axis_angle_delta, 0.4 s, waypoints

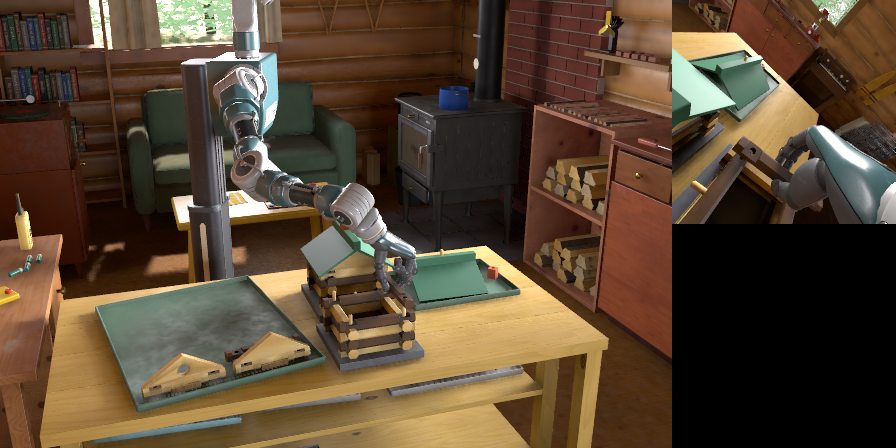R 514 -609 137, 0 -4 -100, 87 48 -2, 17, tips 15 28 124, 23 61 125, 6 60 124, -10 43 56, -22 42 51. Base. Camera 612 -2088 810, -14 93 -34, 99 14 -2

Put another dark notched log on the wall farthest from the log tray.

position: 0.1 0.1 -0.6; rotation: -0.66 -0.23 -0.72 2.7; gripper: 0.2; thumb: 0.0 1.6 -0.5; index: -0.1 -0.5 -0.1; middle: -0.1 -0.9 -0.4; ring: 0.0 0.0 0.0; little: 0.0 0.0 0.0
base: 0.0 0.0 0.0
